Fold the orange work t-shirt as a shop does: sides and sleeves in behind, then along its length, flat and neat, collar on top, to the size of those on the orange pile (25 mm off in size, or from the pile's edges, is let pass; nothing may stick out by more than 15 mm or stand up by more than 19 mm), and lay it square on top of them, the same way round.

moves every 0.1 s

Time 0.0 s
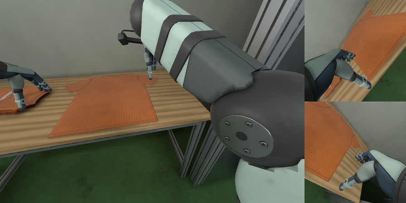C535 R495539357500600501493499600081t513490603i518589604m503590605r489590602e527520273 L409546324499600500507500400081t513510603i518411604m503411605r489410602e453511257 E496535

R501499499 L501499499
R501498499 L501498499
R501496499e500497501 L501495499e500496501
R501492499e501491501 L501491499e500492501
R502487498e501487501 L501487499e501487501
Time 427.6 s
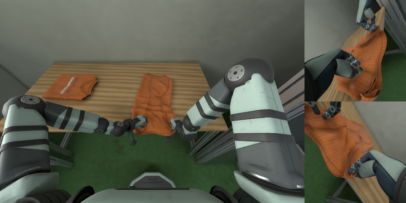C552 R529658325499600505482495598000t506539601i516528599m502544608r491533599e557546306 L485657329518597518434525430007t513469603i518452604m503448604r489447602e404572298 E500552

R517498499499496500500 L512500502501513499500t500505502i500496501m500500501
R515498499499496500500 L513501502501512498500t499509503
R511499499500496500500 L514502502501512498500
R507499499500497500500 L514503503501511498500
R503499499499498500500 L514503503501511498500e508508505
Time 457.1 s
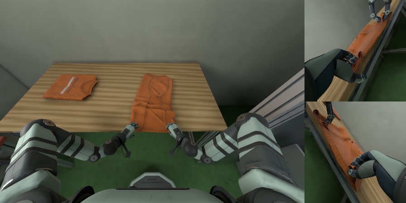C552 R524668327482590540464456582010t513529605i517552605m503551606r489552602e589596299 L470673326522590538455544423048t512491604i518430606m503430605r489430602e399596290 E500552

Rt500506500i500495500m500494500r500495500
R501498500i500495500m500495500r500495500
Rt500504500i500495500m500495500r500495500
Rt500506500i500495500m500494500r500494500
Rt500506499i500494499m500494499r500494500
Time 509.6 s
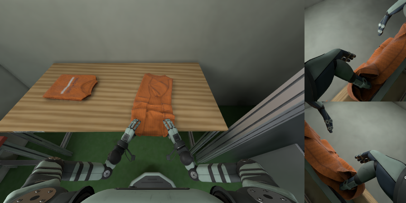C552 R520665330465553577478415548081t512490603i518588605m503590605r490590602e594629266 L474666328539553575475585453081t512511603i518414605m503411605r489410602e400626265 E500552

hold
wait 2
R500500499t500507501i500497500m500497500r500498500 L500500498t500493501i500501500m500502500r500502500
R500501498t500511501i500494500m500494500r500494500 L499500498t500489501i500504500m500506500r500506500
R501501497t500513501i500492500m500491500r500491500 L499501498t500488501i500507500m500509500r500509500
Rt500512500i500491499m500490500r500490500 L499501497t500489500i500506499m500510500r500510500
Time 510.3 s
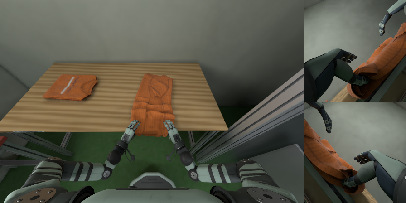C552 R520666329465553577478415548066t513502604i518579605m503582605r490582602e594629265 L474667328539553575475585453066t512499604i517422607m503418605r489418602e400626265 E500552

R501500498t500506500i500491499m500489500r500490500 L499501497m500511500r500510500
R501501497t500506500i500495500m500489500r500490500 Lt500494500i500505499m500511500r500510500
Rt500504500i500495500m500495500r500496500 L499501498t500495500i500503500m500505500r500504500
R501501498i500496500m500495500r500495500 L499501497i500504500m500505500r500504500
R501501498t500509500i500494500m500499500r500494500 Li500504500r500503500
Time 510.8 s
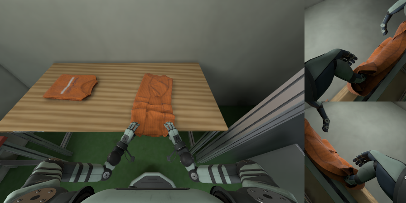C552 R520666329465553577478415548048t513509604i518569605m503570605r490571602e595629265 L474667327539553575475585453049t513491604i517429606m503430605r489429603e400626264 E500552

R500501497t500501500i500499500m500499500r500499500 L499500498
R500500497m500499500r500499500 L499501498t500494500r500505500
R501500497i500501500 L499501498t500499500r500501500
L499500498t500501500
R501501498 L499500498
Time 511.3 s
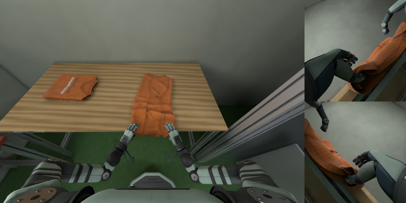C552 R521667328465553577478415548046t512510604i518569605m503569605r490569602e595630265 L473668326539553575475585453045t512489604i517431606m503431605r489432603e400627264 E500552

R500500498
R500498499 L500499499
L501498499
hold
L500499499
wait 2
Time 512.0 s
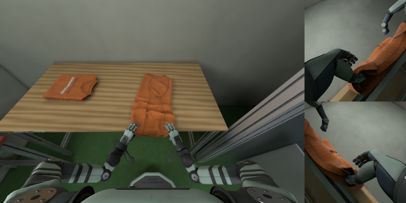C552 R521667328465553577478415548046t512510604i518569605m503569605r490569602e595630264 L473668326539553575475585453046t512490604i517431606m503431605r489431602e400626264 E500552

hold
R500500496501500501500t500497500i500503500m500503500r500504500e500503493 L500499496501500500500t500504500i500497500m500497500r500496500e500503494
R500500492502500501500t500493500i500507500m500507500r500507500e500504489 L499499493502500499500t500507500i500494500m500493500r500493500e500504490
R501499488502500501500t500490500i500510500m500510500r500510500e500504489 L499500489502500499500t500510500i500491500m500490500r500490500e500505490
R501498487503500501500t500491500i500509500m500509500r500509500e501504489 L499499488502500499500t500509500i500491500m500491500r500491500e500505490
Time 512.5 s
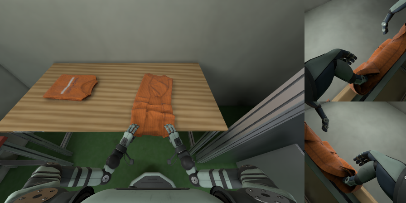C552 R521667325464551578479414547059t512504604i518575605m503575605r490576603e595631261 L473668324540551576476586455059t512496604i517425606m503425606r489424603e400628261 E500552

R501499487503500501500t500494500e500505489 L498499487503500499500e500505489
R501499488503500501500e500504489 L498499487503500498500e500505489
R501499489503500502500e499504489 L498499489503500498500e501505489
R501498490503500502500e499504490 L499498491503500498500e502504490
R501499492505500502500e497505490 L499498492505500498500e504506490
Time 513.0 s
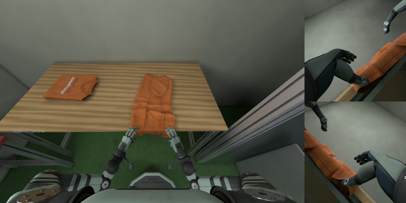C552 R522666319463546581481411542070t512498604i518581605m503581605r490581603e595633255 L472667318541546579479589459070t512502604i517419606m503420606r489419603e400630255 E500552

R502499494507500503500e494507490 L499499493507500497500e507509490
R502499494508499504500e493508489 L499499494508500496500e509510488
R501498494508499504500e492508487 L499498494508500495500e510511486
R501498495508500504500e490509486 L499498494508500495500e511511486
R502497495509500504500e489509486 L498498495508499496500e512510486
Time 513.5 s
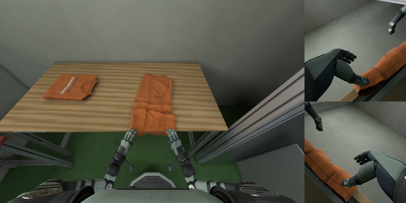C552 R522665316460530587488405527071t512498604i518581605m503581605r490581602e591637248 L472666315544530584486595474070t512502604i517419606m503420606r489419603e404635248 E500552

R502497496509500504500e488508486 L498497496508499496500e513510486
R502497496509500504500e488508487 L498497496509500496500e514510486
R501497497508499504500e487508488 L498497497509500496500e515510487
R501497497508499504500 L498497497508500495500
R502496498508500504500e485508490 L498496498508500495500e516509490
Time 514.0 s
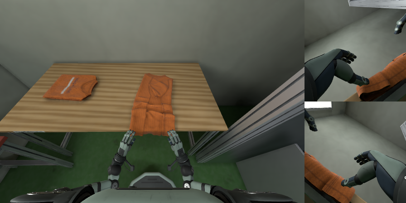C552 R523663315457513589495401512071t512498604i518581605m503581605r490581602e584642242 L471664314546513588494599489070t512502604i517419606m503420606r489419603e412641242 E500552

R502496498508500503500e485507490 L498496499507500496500e515508491
R501497498506500502500e487506493 L498497499506500497500e513506493
R501498499504500502500 L499498499504500498500
L500499499502499499500
R500499500501500500500
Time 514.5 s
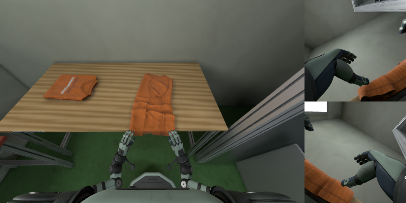C552 R524662315457504590498400504071t512498604i518581605m503581605r490581602e578644239 L470662313546504589498600497070t512502604i517419606m503420606r489419603e418644239 E500552

R500499499501500500500
R500499499
hold
R500500499 L500500499
R500505499e499505498 L500504499e501505499
R500513499e500513498 L500512499e500514499
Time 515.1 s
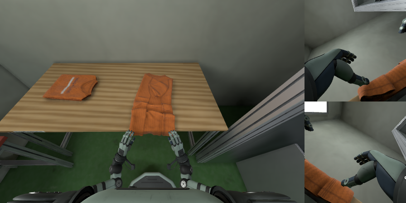C552 R524662315457503590498400503071t512498604i518581605m503581605r490581602e578644239 L470663314546504589498600497070t512502604i517419606m503420606r489419603e418644238 E500552

R500520499e499520499 L500520499e502521499
R500524500e496522500 L500524499e505523499
R500524500e495522500 L500524499e506522499
R500520499e499521500 L500521500e502521500
R500513499e507518501 L500514500e493518501
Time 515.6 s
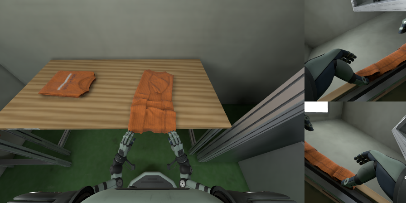C552 R524663315457503590498400503071t512498604i518581605m503581605r490581602e576645238 L470664313546504589498600497070t512502604i517419606m503420606r489419603e420644238 E500552

R500505499e508510501 L500505499e492509501
hold
hold
hold
hold
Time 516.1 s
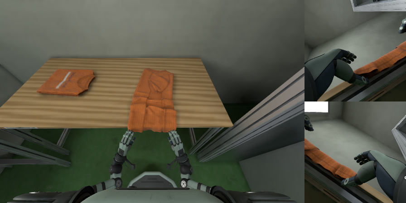C552 R524661315457503590498400503071t512498604i518581605m503581605r490581602e578644239 L470662314546504589498600497070t512502604i517419606m503420606r489419603e418644238 E500552

R500500505 L501500506
R500500511 L501499512e504502501
R499500514e495502503 L501499514e504502500
R499500514e495502502 L501499513501501500500e504502504
R499500513 L502499514e505502508
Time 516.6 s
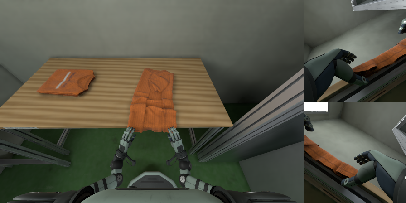C552 R523661321457503590499400503071t512498604i518581605m503581605r490581602e576645240 L470662319546503589498600497070t512502604i517419606m503420606r489419603e420644239 E500552

R500500513 L502499514
R500500514 L502499514
R499500513 L502499513
R499499513 L501499514
R499499512 L501498513
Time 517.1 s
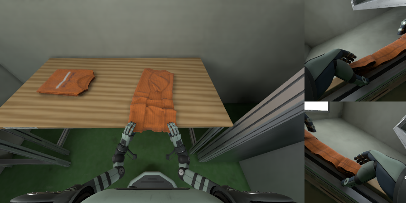C552 R523661328457503590498400503071t512498604i518581605m503581605r490581602e574646245 L471662327547503588498600498070t512502604i517419606m503420606r489419603e423645244 E500552

R499498507 L501497508
R500497502 L500497502
L500498499
R500499499
hold
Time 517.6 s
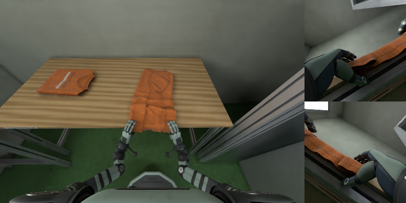C552 R523661330457503590498400503071t512498604i518581605m503581605r490581602e574645246 L472661330546503588498600497070t512502604i517419606m503420606r489419603e423645246 E500552

hold
Rt500504500i500496500m500496500r500498500 Lt500496500i500502500m500503500r500502500
Rt500507500i500494500m500493500r500494500 Lt500494500i500506500m500507500r500506500
Rt500505500m500495500r500491500 Li500509500m500509500r500509500
Rt500505500i500494500m500495500r500496500 Lt500495500i500503500m500505500r500504500
Rt500505500i500495500m500495500r500496500 Lt500495500i500503500m500504500r500504500
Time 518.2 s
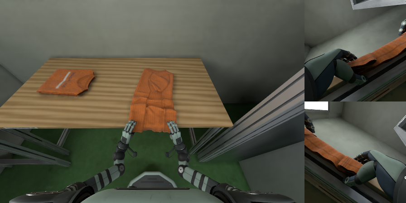C552 R523661330457503590498400503059t512503604i518575605m503575605r490574602e574645246 L472661330546503589498600497057t512497604i517426606m503427606r489426603e423645246 E500552

Rt501510500i500494500m500497500r500495500 Li500501500m500501500r500504500
Rt500501500i500499500r500499500 Lt501483499i500509499m500505499r500506500
Rt500504500i500497500m500498500r500498500 Lt500498500i500501500m500501500r500501500
Rt500498500i500501500m500499500r500500499 Lt500502500i501500500
Li500498500
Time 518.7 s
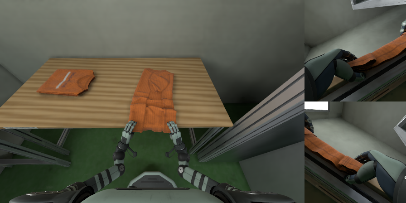C552 R523661330457503590498400503047t513510605i517569605m503570605r490570602e574645246 L472661329546503589498600497046t513488604i518430606m503430605r489430603e423645246 E500552

hold
hold
R500499498r500500501 L500499498
R500498496 L500498496
R500497494 L500497494
R500495494 L500495493
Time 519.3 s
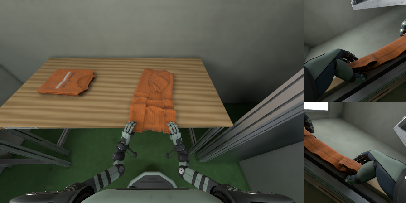C552 R523660329457503590498400503049t513509605i518570605m503570605r490571603e575645246 L472660328546503589498600497049t512491604i517430605m503430606r489429603e422644245 E500552

R501495494 L500494494
R500494495 L500494495
R500493496 L500494496
R500493498 L500493498
R500493499 L500492499
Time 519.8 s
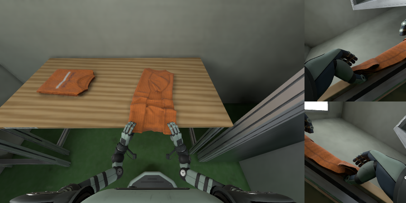C552 R523658327457503590498400503049t513509605i518570605m503570605r490571603e578644245 L472658326546503588498600497052t513495604i517430605m503430606r489429603e418643244 E500552

R500492499 L500491499t500495500
R500493499 L500492500t500493500
R500497500 Lt499493500
Rt499502500 Lt498491500
Lt498489500
Lt498488500
Rt499503500 L500498500t498487500
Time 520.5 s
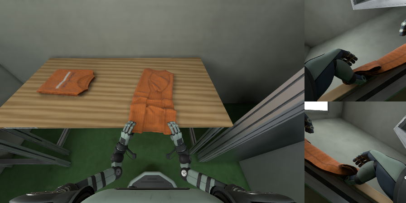C552 R523655327457503590498400503051t513507604i518570605m503570605r490571603e581643246 L472656326547504588498600497055t514497604i517430605m503430606r489429603e415642245 E500552

R500498499 L500498499t498486500
R500497498 L500497498t498486500
R500496497t498504500 L500495498t497485500
R500494497 L499494498t498484500
R500493498t499506500 L499493498t498482499
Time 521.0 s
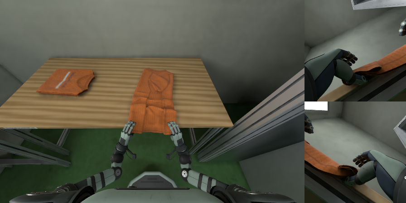C552 R523654326457504590498400503055t512503604i518570605m503570605r490571603e582642245 L472655325547504588498600497057t513499605i517430605m503430606r489429603e415642244 E500552

R500493498t499508500 L499492498t498479499
R500492498t499511500 L499491498t498477499
R501493498t499514500 L499491497t498474498
Rt499517500 Lt498472498
Rt499520499 Lt498469497
R500496497t499522499 Lt498467496
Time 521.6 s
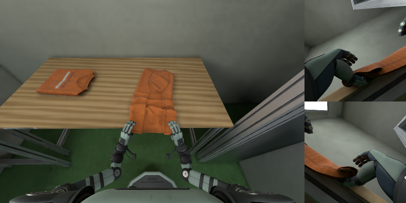C552 R523652325457504590498400504060t513498604i518570605m503570605r490571603e583642244 L472654324547504588498600496060t513503604i517430605m503430606r489429603e413641243 E500552

Rt499524498 Lt499465496
Rt499526498 Lt499464495
Rt499527497 Lt499463494
Rt499529497 Lt499461493
Rt499530496 Lt499461493
Rt499532496 Lt500460492
Rt499533495 Lt500459492
Rt500534494
Rt500536494
Rt500536493 Lt499460492
Rt500537493 L498491497
R500497497t500538492 L498494497
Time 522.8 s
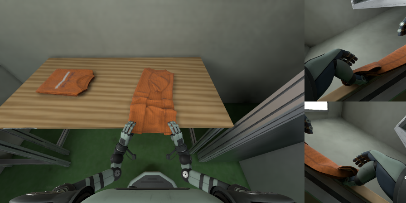C552 R523653325457504590499400504058t513500604i518570605m503570605r490571603e583642243 L472654324547505588498600496057t512500604i517430605m503430606r489429603e413641242 E500552

R500501497t500539492 L498498497
R500503497 L498501497
R500503496t500536492 L498502497
R501502495 L499500496t499466492
R501500494t500531493e500501495 L499497495t499470492
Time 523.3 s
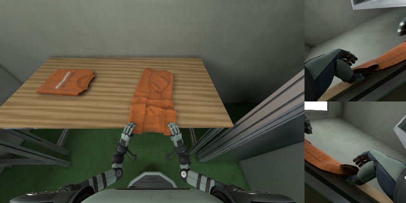C552 R523656325457503590499400503048t512509604i518570605m503570605r490571603e580643243 L472658324547504588498600496047t512489604i517430605m503430606r489429603e417643243 E500552

R501497494t500528494e502499495 L498494494t499472493
R501494493 L498492494t500474494
R500493493t500526495 L498490495t500474494
R500492494t500526495 L499489495t500474495
R500499498498500499500t501488503 L500496498t501505502
